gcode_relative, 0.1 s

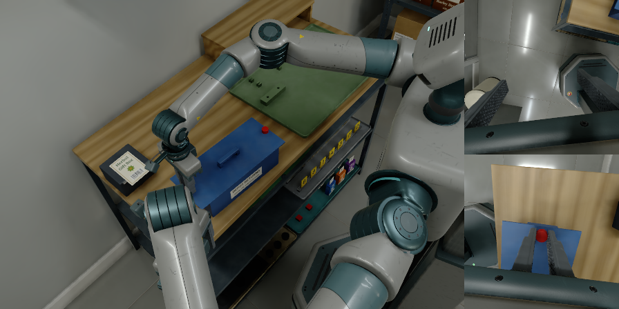R 595 194 104, 0 0 -100, 94 -34 0, 20. L 390 449 272, 0 0 -100, 9 -100 0, 128. Base. Camera 116 669 1087, 34 -51 -79, -88 -47 -8

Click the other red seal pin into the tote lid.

T1 G91 G1 X0.1 Y0.1 Z-0.4 A0.0 B0.0 C0.0 S0.2
